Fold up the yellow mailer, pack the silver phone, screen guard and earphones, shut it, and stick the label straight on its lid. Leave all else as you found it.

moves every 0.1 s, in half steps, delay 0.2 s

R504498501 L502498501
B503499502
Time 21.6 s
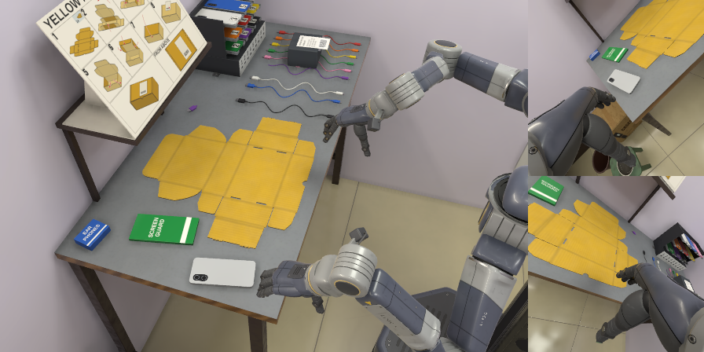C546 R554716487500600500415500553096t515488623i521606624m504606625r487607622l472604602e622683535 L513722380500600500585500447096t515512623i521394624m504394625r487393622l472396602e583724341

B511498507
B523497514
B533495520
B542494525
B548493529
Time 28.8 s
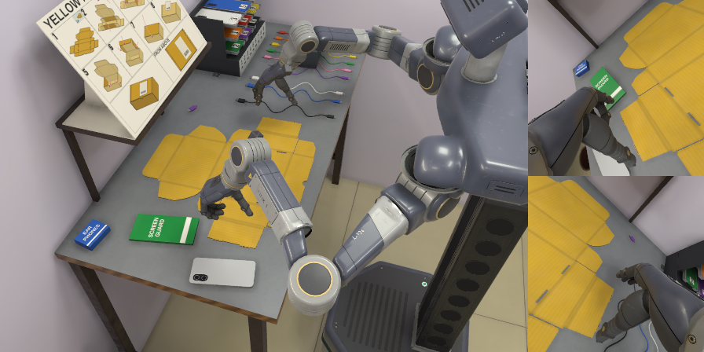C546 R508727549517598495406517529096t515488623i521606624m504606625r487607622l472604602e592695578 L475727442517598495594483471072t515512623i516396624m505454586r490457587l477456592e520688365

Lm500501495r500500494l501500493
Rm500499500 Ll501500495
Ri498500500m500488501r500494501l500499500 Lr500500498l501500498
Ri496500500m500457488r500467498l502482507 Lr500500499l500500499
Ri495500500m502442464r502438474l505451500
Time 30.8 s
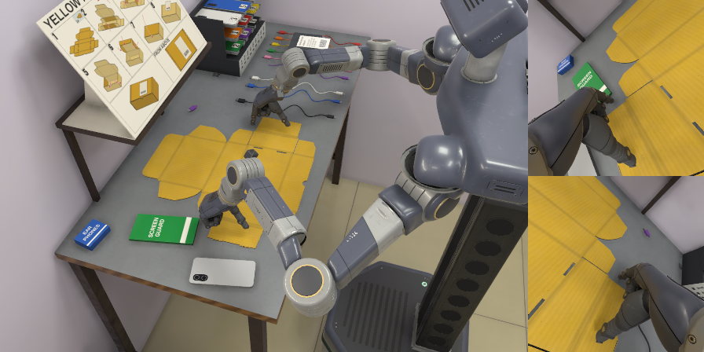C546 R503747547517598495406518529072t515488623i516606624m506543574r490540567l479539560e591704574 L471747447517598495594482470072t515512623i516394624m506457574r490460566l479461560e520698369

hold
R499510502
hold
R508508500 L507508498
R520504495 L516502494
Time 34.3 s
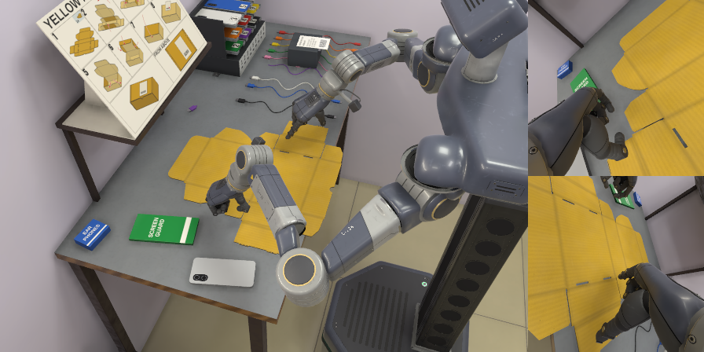C546 R530735523494597525411507455072t515488623i515606624m506543574r490540567l479539560e607699580 L475743455516599495595483472026t516481608i516424609m506456574r490460566l478461559e517697374

R493520444500454506500 L464502531499496502500t500504499i499496501m500500502r500500501l500500501
R491524445498456506500 L463502533t500510500m500500502r500500502l500500502e479488542
R491524445498458508500 L463504533501496502500m500500502
R491524445498458508500e473502494 L464502531m500500501r500500501l500500501
R492524448500460506500 L464502531502496501500i500499500
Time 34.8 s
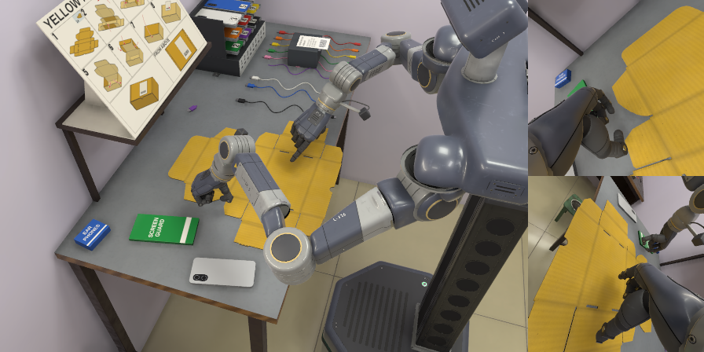C546 R528740508477595521439503420072t515488623i515606624m506543574r490540567l479539560e603700579 L464745465515599496596484475022t516479606i517427608m506457573r490460565l478461559e511695385

R491524458500466506500 L464504531
R491524472499476504500 L465504534501496502500
R491524487499486502500 L465502534
R495526494 L463502533499496502500
R494526500 L463502533
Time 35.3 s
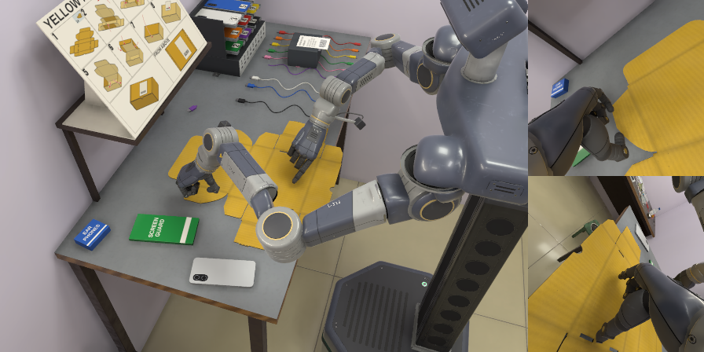C546 R524746497468594512466500406072t515488623i515606624m506543574r490540567l479539560e596702577 L453746474515599497596485478025t516481606i516425608m506457574r490460566l478461559e508694398

R493524504 L464502531501496502500e495486553
R494524505 L469502527
R494526507 L483502514
Rt502503501
Rt502504502
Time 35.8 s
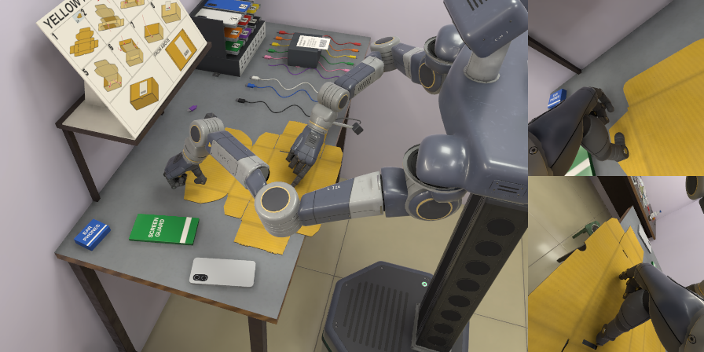C546 R524750496466594511468499405075t514485622i513606623m506543574r490540567l479539560e595704575 L444746482514599498597486481026t516481606i516425608m506457574r490460566l478461559e506691412

Rt503505502i503499501
Rt503506502
Ri504499501
Rt503507503 L498500501
Rt503508503i504498501
L498500501
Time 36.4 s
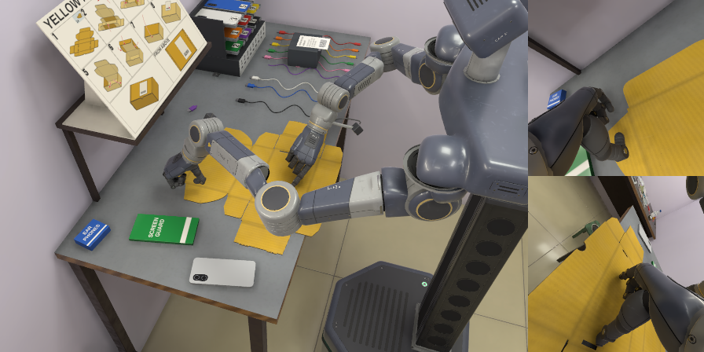C546 R523750496467594511467500405075t514484622i514606623m506543574r490540567l479539560e595704575 L444747482514599498597486481026t516481606i516425608m506457574r490460566l478461559e506692412

Rt503509503
Ri504497502
Rt503509503
Rt503510503i504496502
hold
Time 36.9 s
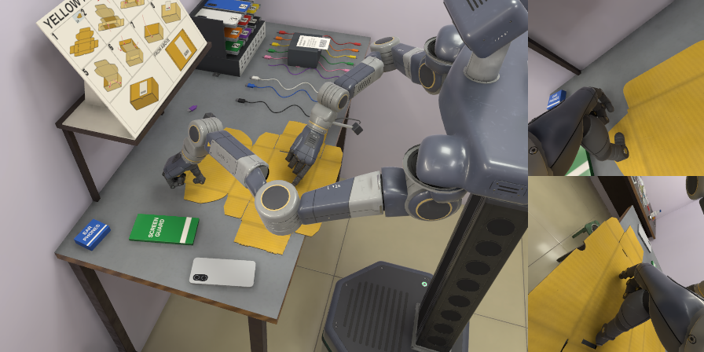C546 R523750496467594511467500406075t515485622i515607623m506543574r490540567l479539560e595704575 L443747482514599498597486481026t516481606i516425608m506457574r490460566l478461559e506691413

Rt503511504i504496502 L502510499
Rt503512504 L507520498
L507528498
Rt503512504i504495502 L507528498
Rt503513504 L518518497
L531506494
